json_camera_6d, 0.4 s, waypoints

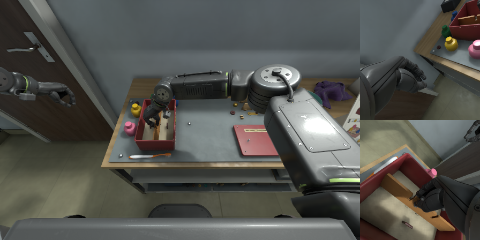R -108 19 581, 18 59 79, -98 11 14, 0, tips 12 34 104, 20 45 105, 6 45 106, -9 36 47, -18 35 43. L -437 -65 514, 0 61 79, -34 74 -58, 3, tips 12 -32 105, 20 -47 105, 6 -47 105, -8 -33 56, -18 -33 50. Base. Head 0 52. Camera 1311, 0 -61 -79
{"right": {"position": [-0.108, 0.019, 0.581], "rotation": [0.002, 0.801, -0.599, -0.984, 0.108, 0.142], "gripper": 0.000, "thumb": [0.012, 0.034, 0.104], "index": [0.020, 0.045, 0.105], "middle": [0.006, 0.045, 0.106], "ring": [-0.009, 0.036, 0.047], "little": [-0.018, 0.035, 0.043]}, "left": {"position": [-0.437, -0.065, 0.514], "rotation": [0.940, 0.269, -0.208, -0.340, 0.742, -0.578], "gripper": 0.003, "thumb": [0.012, -0.032, 0.105], "index": [0.020, -0.047, 0.105], "middle": [0.006, -0.047, 0.105], "ring": [-0.008, -0.033, 0.056], "little": [-0.018, -0.033, 0.050]}, "base": [0.000, 0.000, 0.000], "head": [-0.001, 0.907]}

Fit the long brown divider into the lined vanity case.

{"right": {"position": [-0.109, 0.022, 0.585], "rotation": [0.002, 0.804, -0.594, -0.982, 0.114, 0.151], "gripper": 0.000, "thumb": [0.019, 0.075, 0.075], "index": [0.015, 0.024, 0.093], "middle": [0.003, 0.021, 0.088], "ring": [-0.009, 0.035, 0.047], "little": [-0.018, 0.035, 0.043]}, "left": {"position": [-0.437, -0.065, 0.514], "rotation": [0.940, 0.270, -0.207, -0.340, 0.741, -0.578], "gripper": 0.003, "thumb": [0.012, -0.032, 0.104], "index": [0.020, -0.046, 0.105], "middle": [0.006, -0.047, 0.105], "ring": [-0.008, -0.033, 0.056], "little": [-0.017, -0.033, 0.050]}, "base": [0.000, 0.000, 0.000], "head": [0.000, 0.907]}
